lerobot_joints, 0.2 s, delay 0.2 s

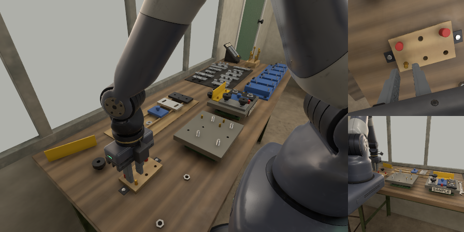R joints -23 46 103 0 31 24, 417 151 52, 0 0 -100, -2 -100 0, 24. Torso joints 535. Base. Camera 157 352 438, 48 -69 -54, -81 -58 2
{"j1.pos": -22.8, "j2.pos": 45.8, "j3.pos": 103.3, "j4.pos": 0.4, "j5.pos": 30.6, "j6.pos": 23.6, "grip.pos": 22, "t1.pos": 535.1, "forward.pos": 0.0, "left.pos": 0.0, "turn_left.pos": 0.0}

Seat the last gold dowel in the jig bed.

{"j1.pos": -22.8, "j2.pos": 49.0, "j3.pos": 103.0, "j4.pos": 0.4, "j5.pos": 27.7, "j6.pos": 23.5, "grip.pos": 22, "t1.pos": 535.1, "forward.pos": 0.0, "left.pos": 0.0, "turn_left.pos": 0.0}
